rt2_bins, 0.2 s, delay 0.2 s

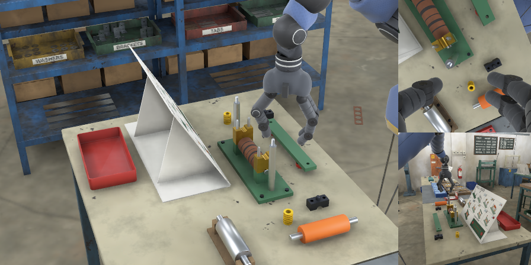R 654 -23 210, 1 0 -100, -74 68 0, 64, tips 0 -44 176, 15 43 178, -15 43 178. Base. Camera 1438 1013 1034, -39 -75 -54, -87 48 -3

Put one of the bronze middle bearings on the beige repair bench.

0 129 107 124 127 127 155 147 128 128 128 128 128 128 128 128 128 128 128 128
